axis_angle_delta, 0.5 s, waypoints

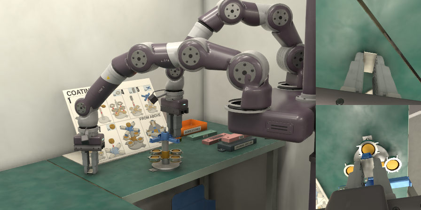R 389 89 119, 1 0 -100, -98 21 -1, 19. L 576 326 15, 0 0 -100, 88 47 -1, 19. Base. Camera -443 1281 519, 59 -78 -20, -80 -60 -3

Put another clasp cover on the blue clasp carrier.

right position: 0.0 -0.1 0.7; rotation: -0.13 0.10 -0.99 0.4; gripper: 3.4
left position: 0.0 -0.1 0.5; gripper: 0.0
base: 0.0 0.0 0.0
